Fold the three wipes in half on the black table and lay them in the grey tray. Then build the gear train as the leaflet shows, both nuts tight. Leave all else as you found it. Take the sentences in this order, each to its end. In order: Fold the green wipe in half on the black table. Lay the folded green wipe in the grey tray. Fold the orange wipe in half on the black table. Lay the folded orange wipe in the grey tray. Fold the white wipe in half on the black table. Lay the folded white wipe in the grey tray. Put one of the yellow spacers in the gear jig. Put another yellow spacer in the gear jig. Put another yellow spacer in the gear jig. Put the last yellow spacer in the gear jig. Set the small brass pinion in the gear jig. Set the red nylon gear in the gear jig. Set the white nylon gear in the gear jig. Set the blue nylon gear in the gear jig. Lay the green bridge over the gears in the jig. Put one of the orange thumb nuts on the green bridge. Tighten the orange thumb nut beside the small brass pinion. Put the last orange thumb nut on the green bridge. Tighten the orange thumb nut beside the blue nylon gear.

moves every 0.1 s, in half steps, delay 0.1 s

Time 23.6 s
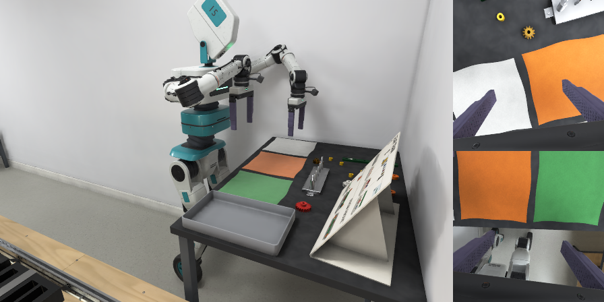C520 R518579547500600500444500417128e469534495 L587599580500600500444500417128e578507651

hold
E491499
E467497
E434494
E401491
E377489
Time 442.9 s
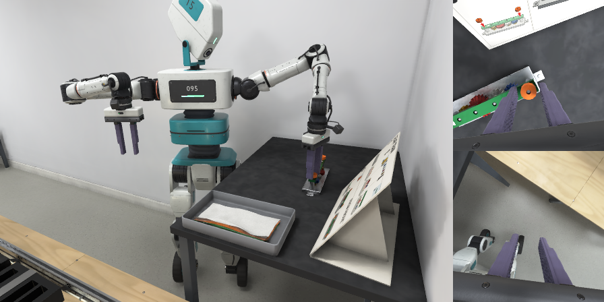C520 R407589498499600500400499509040e345536537 L582616489500600500437500423043e597509551

L500500500501392502500e481472484
L500500500500390500500
L500500500500390500500
L498500501498392501500
L500500500500396500500e474470479
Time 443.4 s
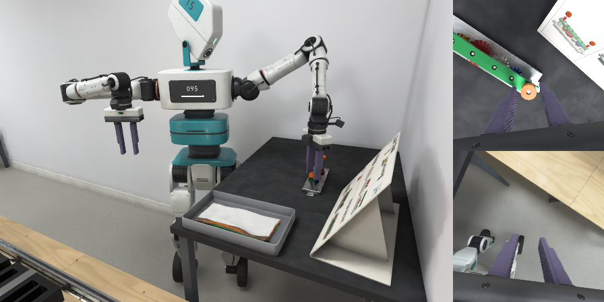C520 R407589498499600500400499509040e345536537 L582616489500600500534500406043e592501547

L500500500500414500500
L500500497500438500500
L500500500498468501500
L500498500500490500500
hold
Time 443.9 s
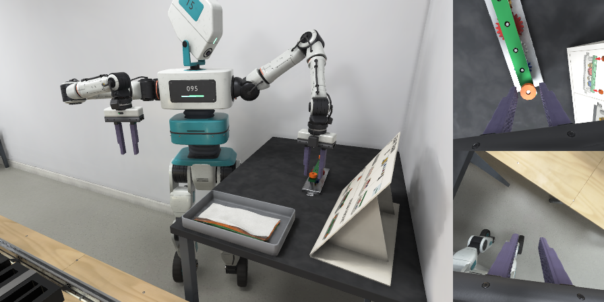C520 R407589498499600500400499509040e345536537 L582616489500600500581500441043e587496543

L500500500
L501502502500502500460
L500500500500500500460
L500500500500500500460
hold
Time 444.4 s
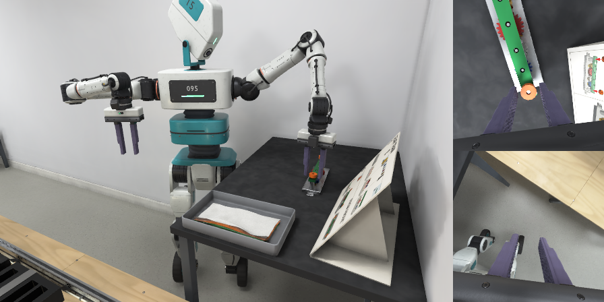C520 R407589498499600500400499509040e345536537 L582615489500600500581500441041e587496543

L500500500500500500470
hold
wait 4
L500500500500524500500
L500500500500550500500
L500500500500576500500e520518517
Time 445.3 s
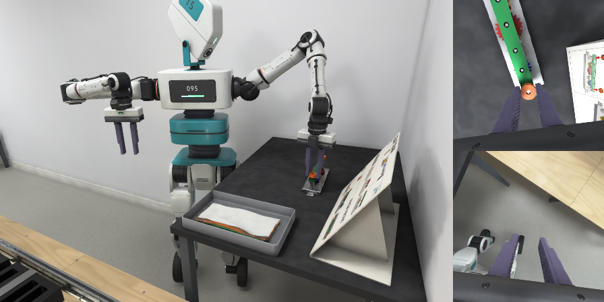C520 R407589498499600500400499509040e345536537 L582615489500600500576500435028e587496543

L500500500500596500500
L500500500500606500500
L500500500500608500500e523530520
L500500500500610500500
L500500500500610500500e516526515
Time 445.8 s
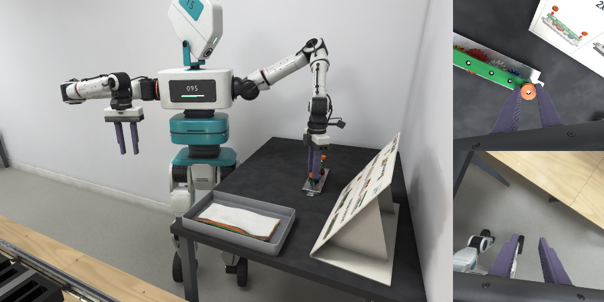C520 R407590498499600500400499509040e345536537 L582615489500600500499500400028e594503548

L500500500500608500500
L500500500500608500500
L500500500500610500500e513522510
L500500500500610500500
L500500500500608500500
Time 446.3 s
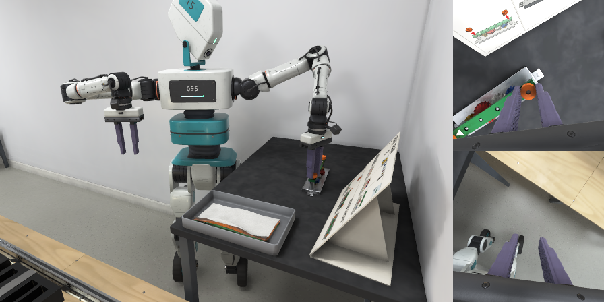C520 R407589498499600500400499509040e345536537 L582616489500600500413500450028e598510552

L500500500500608500500e508518507
L500500500500608500500
L500500500500608500500
L500500500500610500500e505512504
L500500500500610500500
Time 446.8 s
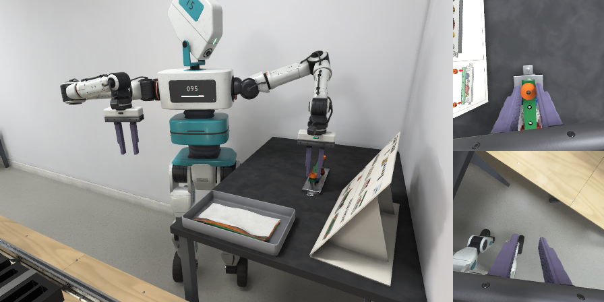C520 R407590498499600500400499509040e345536537 L582616489500600500412500548028e600516554

L500500500500608500500
L500500500500608500500
L500500500500610500500
L500500500500610500500
L500500500500608500500e501504502
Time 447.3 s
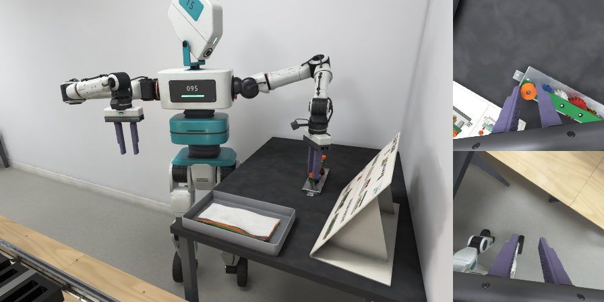C520 R407589498499600500400499509040e345536537 L582616489500600500486500599028e602519556

L500500500500608500500
L500500500500610500500
L500500500500610500500
L500502500500608500500
L500502500500604500500
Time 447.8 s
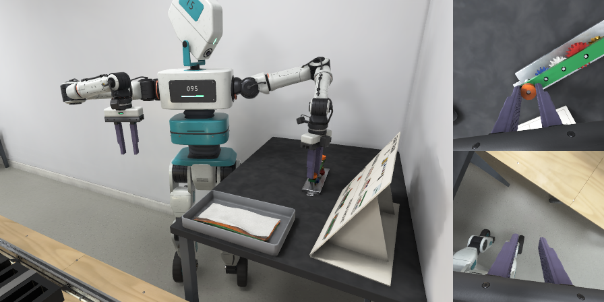C520 R407589498499600500400499509040e345536537 L582616489500600500578500563028e602521556

L500500500500586500500
L500500500500562500500
L500500500500534500500
hold
hold
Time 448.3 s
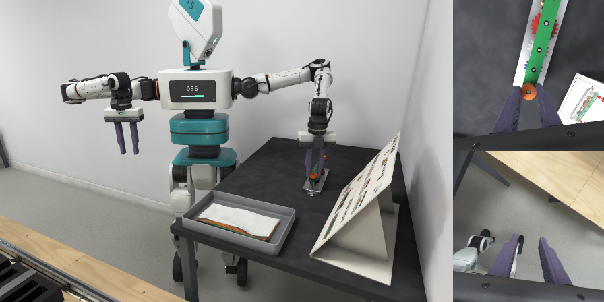C520 R407589498499600500400499509040e345536537 L582616489500600500600500491028e603523556

L500500500500500500514
hold
hold
hold
hold
hold
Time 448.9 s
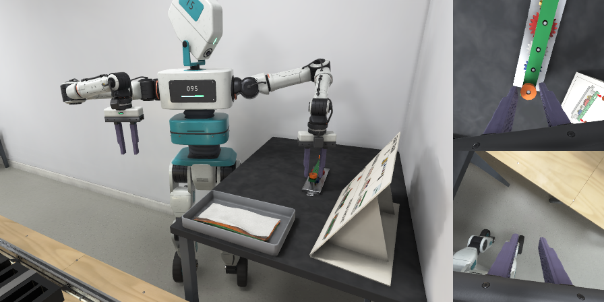C520 R407589498499600500400499509040e345536537 L582616489500600500599500489042e603523556

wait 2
L500500500500480500500
L500500500500454500500
L500500500500428500500e497486500
L500500500500410500500
L500500500500402500500
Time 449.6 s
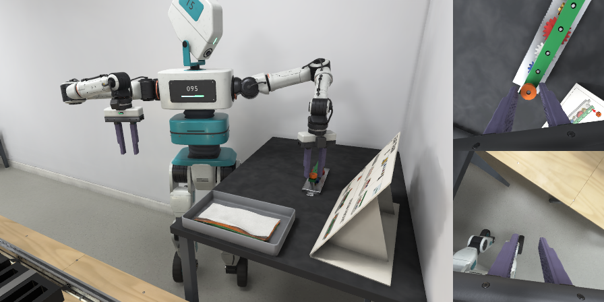C520 R407589498499600500400499509040e345536537 L582616489500600500598500521042e603522556

L500498500499400498500
L500498500500400500500
L500500500500400500500
L500500500500398500500
L500500500500398500500e496486498
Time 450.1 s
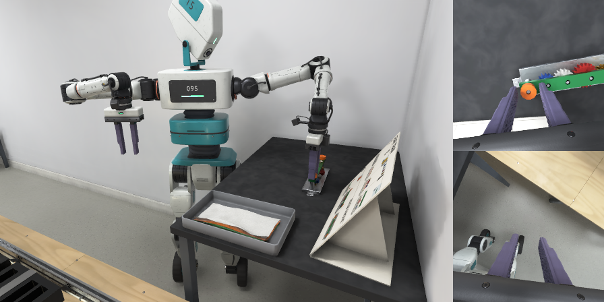C520 R407589498499600500400499509040e345536537 L582616489500600500541500591042e602520556

L500500500500400500500
L500500500500400500500
L500500500500400500500
L500500500500400500500e495486494
L500500500500398500500
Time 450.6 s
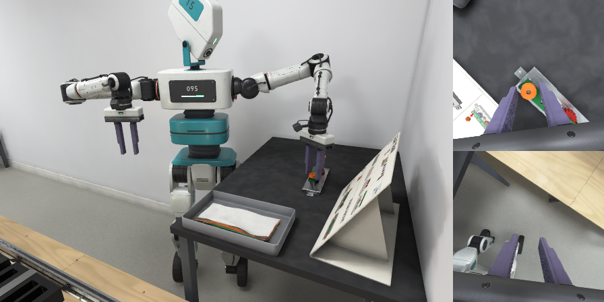C520 R407589498499600500400499509040e345536537 L582616489500600500458500591042e601517555

L500500500500398500500
L500500500500400500500
L500500500500400500500e492484493
L500500500500400500500
L500500500500400500500
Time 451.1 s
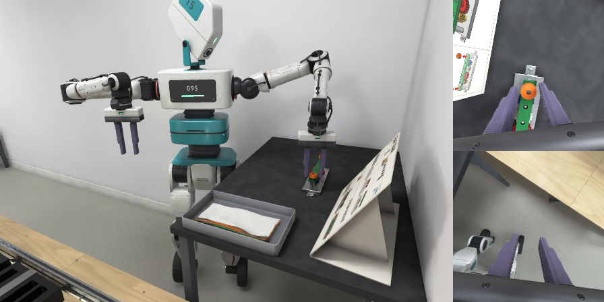C520 R407589498499600500400499509040e345536537 L582616489500600500402500518042e600514553

L500500500498400501500e490480493
L500500500498402501500
L500500500500420500500
L500500500501444502500
L500500500500470500500
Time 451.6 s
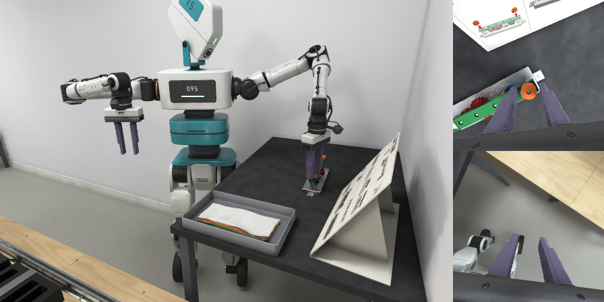C520 R407589498499600500400499509040e345536537 L582616489500600500430500428042e597509551

L500500500500490500500
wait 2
L500500500500500500460
L500500500500500500460
L500500500500500500460
hold
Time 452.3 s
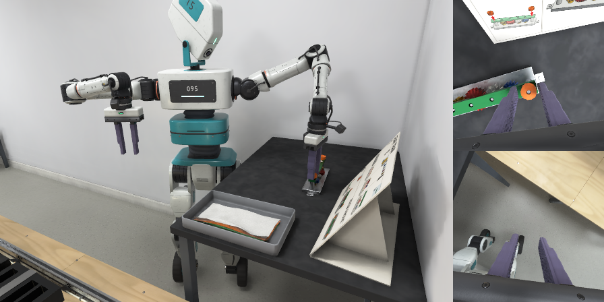C520 R407589498499600500400499509040e345536537 L582616489500600500441500419042e597509551

hold
L500500500500500500471
hold
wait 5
L500500500500540500500e502502503
L500500500500578500500
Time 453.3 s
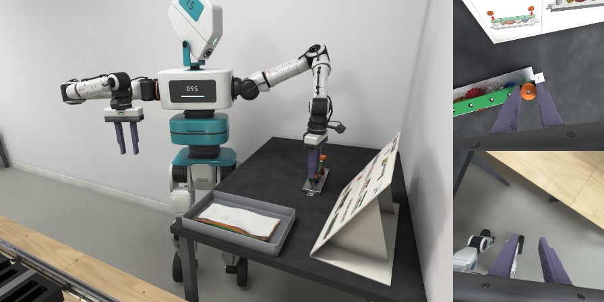C520 R407589498499600500400499509040e345536537 L582616489500600500441500419029e597509551

L500500500500590500500
L500500500500592500500
L500500500500592500500
L500500500500586500500e506510508
L500500500500554500500
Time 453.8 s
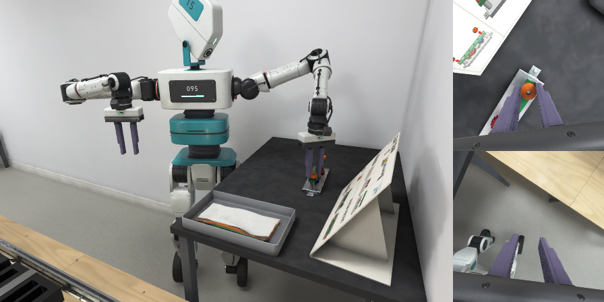C520 R407589498499600500400499509040e345536537 L582616489500600500401500487029e599513553

hold
hold
L500500500500500500500
L500500500500504500500
L500500500500516500500
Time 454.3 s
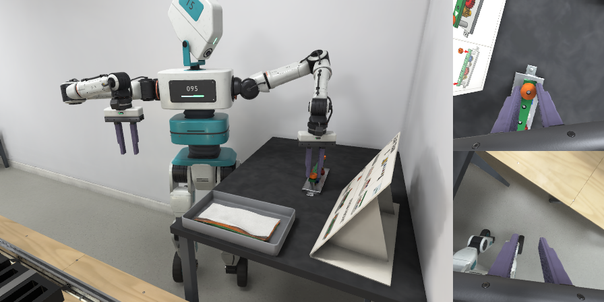C520 R407589498499600500400499509040e345536537 L582616489500600500401500511029e600514553

L500500500500528500500
L500500500500536500500
L500500500500534500500
L500500500500520500500
L500500500500508500500
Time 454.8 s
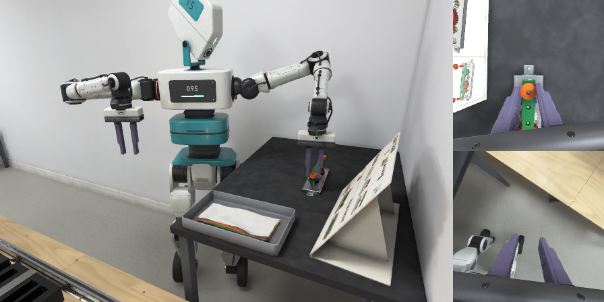C520 R407589498499600500400499509040e345536537 L582616489500600500406500535029e600515554

hold
hold
L500500500500514500500
L500500500500530500500
L500500500500536500500
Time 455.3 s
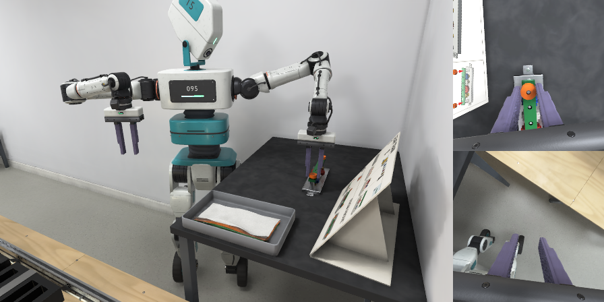C520 R407589498499600500400499509040e345536537 L582616489500600500408500540029e600516554

L500500500500534500500
L500500500500522500500
hold
hold
L500500500500516500500
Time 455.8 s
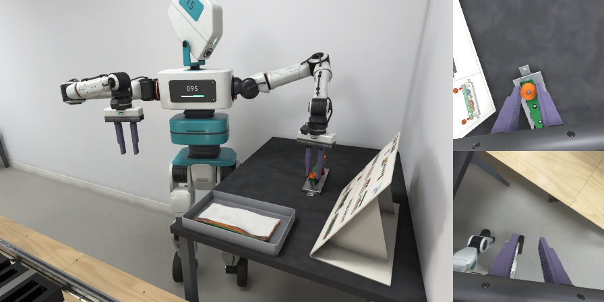C520 R407589498499600500400499509040e345536537 L582616489500600500422500562029e601517555

L500500500500530500500
L500500500500536500500
L500500500500534500500e500498500
L500500500500522500500
hold
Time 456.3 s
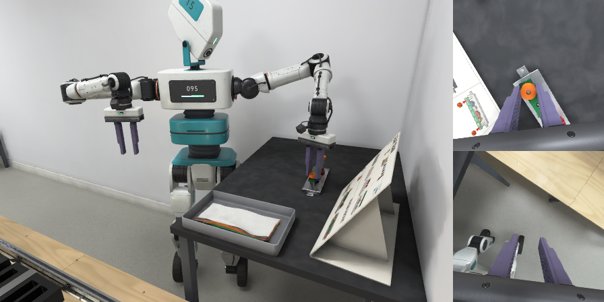C520 R407589498499600500400499509040e345536537 L582616489500600500439500579029e601517555

hold
L500500500500514500500
L500500500500530500500
L500500500500536500500
L500500500500534500500
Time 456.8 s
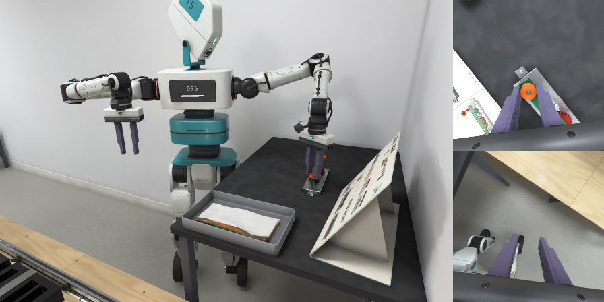C520 R407589498499600500400499509040e345536537 L582616489500600500451500587029e601517555

L500500500500522500500
hold
hold
L500500500500516500500
L500500500500532500500
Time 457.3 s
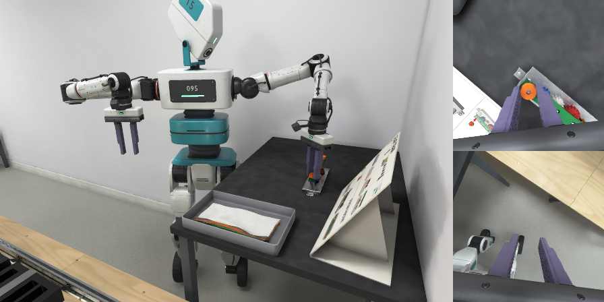C520 R407589498499600500400499509040e345536537 L582616489500600500466500594029e601518555

L500500500500538500500
L500500500500536500500
L500500500500522500500
hold
L500500500500504500500
